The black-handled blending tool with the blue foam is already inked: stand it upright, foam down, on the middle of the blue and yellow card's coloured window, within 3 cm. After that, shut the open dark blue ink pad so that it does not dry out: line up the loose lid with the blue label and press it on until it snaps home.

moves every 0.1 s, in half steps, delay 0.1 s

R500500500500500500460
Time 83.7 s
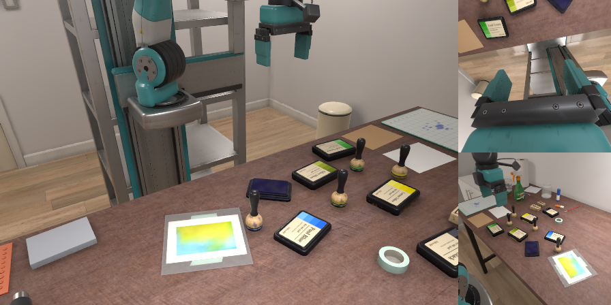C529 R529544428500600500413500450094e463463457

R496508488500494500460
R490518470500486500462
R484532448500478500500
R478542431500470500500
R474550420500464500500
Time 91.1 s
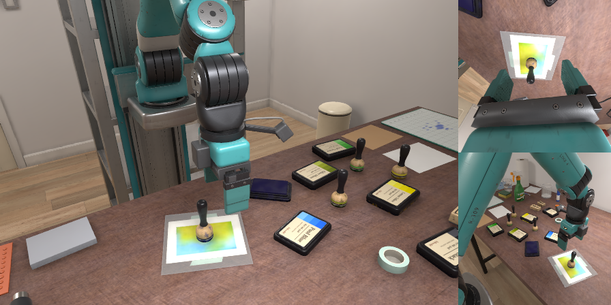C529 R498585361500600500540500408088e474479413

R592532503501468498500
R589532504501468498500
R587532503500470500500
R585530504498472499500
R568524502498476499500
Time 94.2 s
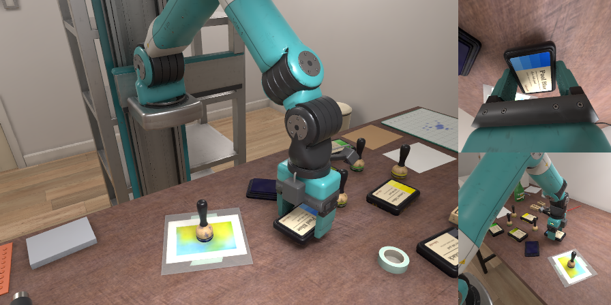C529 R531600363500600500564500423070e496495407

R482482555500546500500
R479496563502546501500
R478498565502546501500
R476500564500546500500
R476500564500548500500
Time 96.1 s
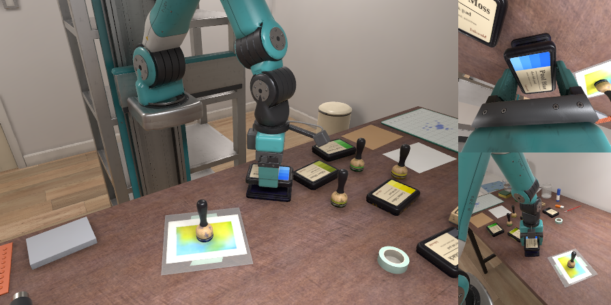C529 R519598396500600500479500402070e491480423

R500526500
R500530500
R500524500
R500518500
R500512500
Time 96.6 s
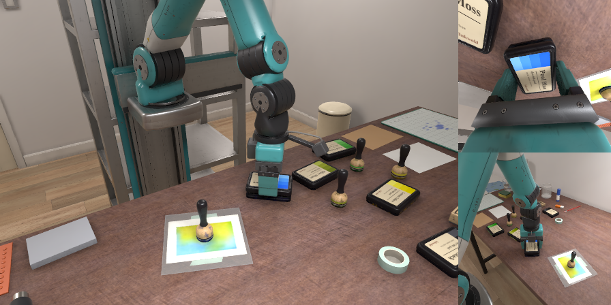C529 R519604396500600500479500402070e494483420

R500508500
R500506500
R500506500
R500506500
R500510500
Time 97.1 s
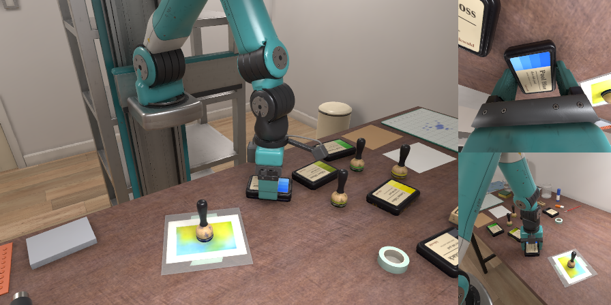C529 R519605396500600500479500402070e495485419

R500514500
R500518500
R500522500
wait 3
R500514500
R500506500
R500494500
R500482500
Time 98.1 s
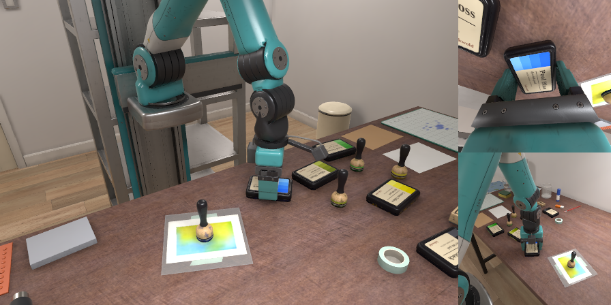C529 R519606396500600500479500402070e496485419

R500482500
hold
hold
R500506500
R500514500
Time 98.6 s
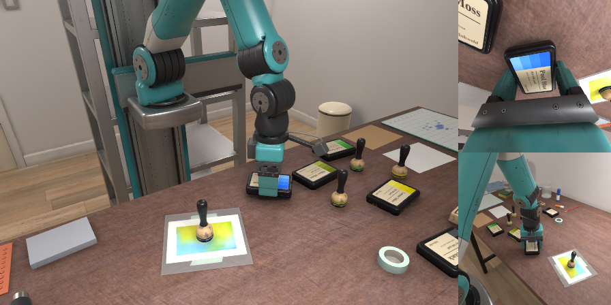C529 R519603396500600500479500402070e494483420

R500514500
R500506500
R500502500
R500502500500500500518
hold
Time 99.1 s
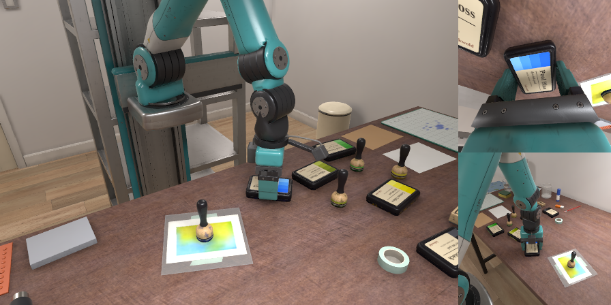C529 R519606396500600500479500402070e496485419

R500500500
hold
hold
hold
R500472500
R500442500
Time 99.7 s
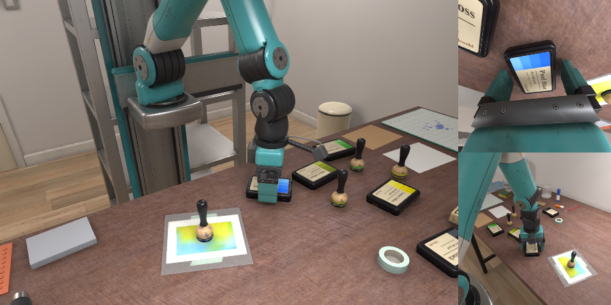C529 R519604395500600500479500402088e495484420

R499414502
R500404500
R500414500
R500436500
R500466500
